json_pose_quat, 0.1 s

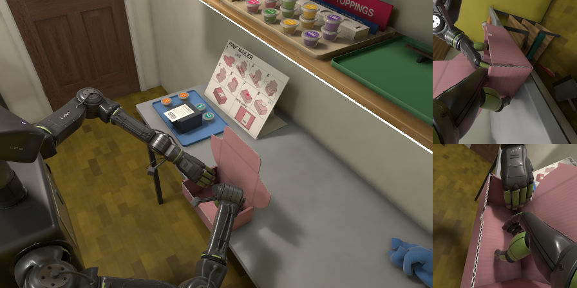R 550 -33 818, 3 -1 -100, 33 94 0, 53, tips 15 12 125, 21 80 125, 4 81 125, -12 81 121, -27 83 109. L 565 97 826, 64 -3 -77, -5 99 -9, 16, tips 15 -37 123, 21 -68 125, 4 -67 125, -12 -66 122, -27 -65 109. Base. Camera 188 -631 1775, 37 63 -68, 87 -50 0
{"right": {"position": [0.550, -0.033, 0.818], "rotation": [0.016, 0.167, 0.986, -0.001], "gripper": 0.053, "thumb": [0.015, 0.012, 0.125], "index": [0.021, 0.080, 0.125], "middle": [0.004, 0.081, 0.125], "ring": [-0.012, 0.081, 0.121], "little": [-0.027, 0.083, 0.109]}, "left": {"position": [0.565, 0.097, 0.826], "rotation": [0.339, -0.040, 0.939, -0.031], "gripper": 0.016, "thumb": [0.015, -0.037, 0.123], "index": [0.021, -0.068, 0.125], "middle": [0.004, -0.067, 0.125], "ring": [-0.012, -0.066, 0.122], "little": [-0.027, -0.065, 0.109]}, "base": [0.000, 0.000, 0.000]}

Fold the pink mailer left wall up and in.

{"right": {"position": [0.549, -0.037, 0.805], "rotation": [0.015, 0.165, 0.986, -0.007], "gripper": 0.037, "thumb": [0.011, 0.017, 0.124], "index": [0.021, 0.077, 0.126], "ring": [-0.012, 0.081, 0.122], "little": [-0.028, 0.082, 0.109]}, "left": {"position": [0.566, 0.098, 0.823], "rotation": [0.308, -0.022, 0.951, 0.011], "gripper": 0.021, "thumb": [0.015, -0.034, 0.123], "index": [0.021, -0.071, 0.125], "middle": [0.004, -0.070, 0.125], "ring": [-0.012, -0.070, 0.122], "little": [-0.027, -0.069, 0.109]}}
